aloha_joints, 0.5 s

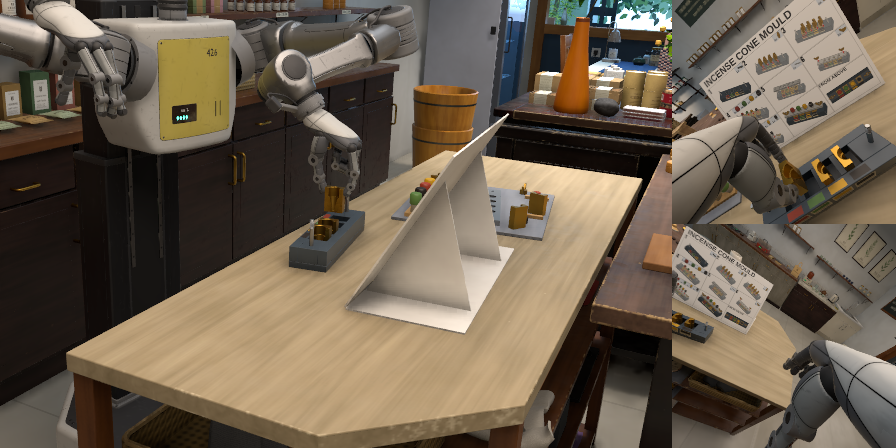R joints 94 130 -78 115 -72 66 -172, 398 -495 1139, 0 0 -100, 100 -1 0, 104, tips 9 -10 133, 25 112 135, 6 113 135, -11 113 131. L joints 98 27 -88 118 65 -97 130, 558 -68 952, -1 1 -100, -95 -32 1, 18, tips 15 -27 134, 16 -73 135, 7 -48 68, -11 -46 60. Torso joints 649. Base. Camera 1367 -1226 1337, -54 78 -31, 81 58 4
[1.713, 0.475, -1.536, 2.058, 1.136, -1.695, 2.269, 0.17, 0.015, -0.027, 0.134, 0.016, -0.073, 0.135, 0.007, -0.048, 0.068, -0.011, -0.046, 0.060, 1.633, 2.267, -1.365, 2.011, -1.259, 1.151, -3.004, 1.00, 0.009, -0.010, 0.133, 0.025, 0.112, 0.135, 0.006, 0.113, 0.135, -0.011, 0.113, 0.131, 0.649, 0.000, 0.000, 0.000]

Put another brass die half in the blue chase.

[1.684, 0.467, -1.558, 2.057, 1.090, -1.680, 2.281, 0.03, 0.017, -0.046, 0.129, 0.018, -0.055, 0.130, 0.007, -0.048, 0.068, -0.011, -0.046, 0.060, 1.634, 2.268, -1.367, 2.011, -1.258, 1.150, -3.005, 1.00, 0.009, -0.010, 0.133, 0.025, 0.112, 0.135, 0.007, 0.113, 0.135, -0.011, 0.113, 0.131, 0.650, 0.000, 0.000, 0.000]
